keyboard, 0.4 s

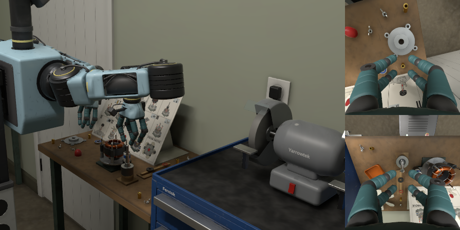R -120 549 1355, 0 100 0, -69 -1 72, 23, tips 19 -20 131, 19 20 131, -19 20 131, -19 -20 131. L -349 634 1715, -19 98 -11, -48 0 88, 22, tips 18 19 131, 19 -19 131, -19 -20 131, -19 20 131. Base. Camera 705, 1 32 95, 100 -3 0

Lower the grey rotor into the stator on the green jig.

R> x1 L> f8
